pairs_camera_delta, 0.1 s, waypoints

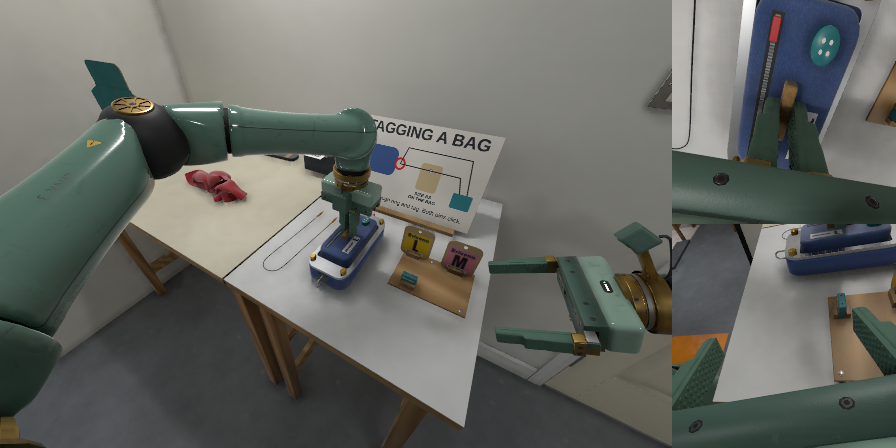R 239 106 366, -85 12 52, 36 -59 72, 110. L 29 12 560, 0 77 64, 85 34 -40, 10. Base. Head 23 39. Camera 447, 0 -77 -64

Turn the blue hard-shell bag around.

R: position x=+0 y=+0 z=-1 rotation rx=-0.2 ry=-0.1 rz=+0.9 | L: position x=-7 y=-12 z=-9 rotation rx=-0.1 ry=+7.7 rz=+6.5 grip=-9 | base forward=+0 left=+0 turn_left=+0.0 | head pan=-0.6 tilt=+0.2
